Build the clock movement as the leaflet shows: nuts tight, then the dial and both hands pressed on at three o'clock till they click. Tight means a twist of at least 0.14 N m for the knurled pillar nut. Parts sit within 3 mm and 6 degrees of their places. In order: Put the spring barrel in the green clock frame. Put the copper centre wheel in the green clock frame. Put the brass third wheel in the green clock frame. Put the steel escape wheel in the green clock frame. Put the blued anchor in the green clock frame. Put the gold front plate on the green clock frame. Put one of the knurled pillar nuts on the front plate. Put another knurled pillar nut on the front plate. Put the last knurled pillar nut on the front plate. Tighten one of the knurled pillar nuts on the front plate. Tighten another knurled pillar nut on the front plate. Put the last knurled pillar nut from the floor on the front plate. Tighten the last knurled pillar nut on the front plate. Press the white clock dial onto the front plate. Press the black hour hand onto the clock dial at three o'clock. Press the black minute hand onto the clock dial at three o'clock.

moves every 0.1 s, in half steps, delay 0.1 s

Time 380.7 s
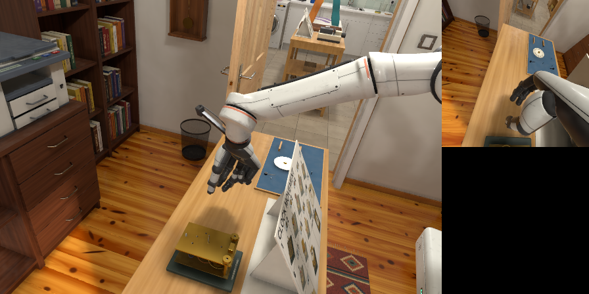C532 R515644427467593484557533575040t521536677i534598678m509598678r486557594l470555585e606530378

R495508507503502500500
hold
hold
hold
hold
R507504518497506500500
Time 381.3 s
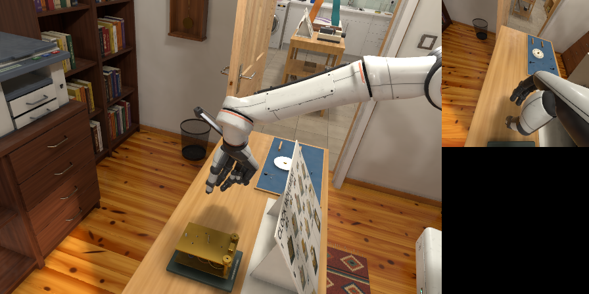C532 R514645428467593486558532575040t521536677i534598678m509597678r486557594l470555585e604532378

R517504540496510501500
R527506566493516503500
R536506581489520506500
R542506592489522506500
R545504595489524506500
